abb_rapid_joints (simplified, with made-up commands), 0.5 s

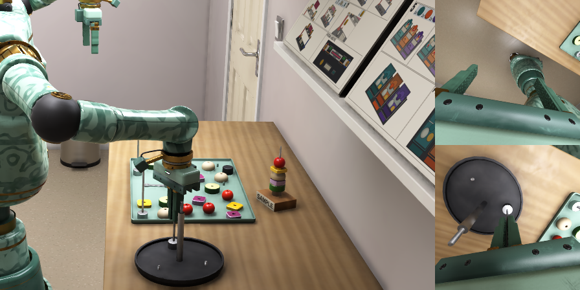R joints 45 90 -52 112 -123 93 157, 359 -469 93, 0 0 -100, -31 95 0, 4. L joints 109 75 -76 124 164 -142 108, 348 342 302, 0 0 -100, 0 -100 0, 110. Torso joints 353. Base. Camera -118 -1803 771, 37 87 -34, 93 -37 5
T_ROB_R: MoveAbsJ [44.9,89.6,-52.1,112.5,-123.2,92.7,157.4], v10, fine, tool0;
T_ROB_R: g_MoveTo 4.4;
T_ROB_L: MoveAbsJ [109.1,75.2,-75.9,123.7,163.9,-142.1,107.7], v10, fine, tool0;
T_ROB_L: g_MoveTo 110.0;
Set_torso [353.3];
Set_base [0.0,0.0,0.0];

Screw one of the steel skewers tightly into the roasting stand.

T_ROB_R: MoveAbsJ [44.3,89.8,-51.6,112.6,-123.1,92.1,130.5], v10, fine, tool0;
T_ROB_R: g_MoveTo 19.4;
Set_base [0.1,0.2,0.0];
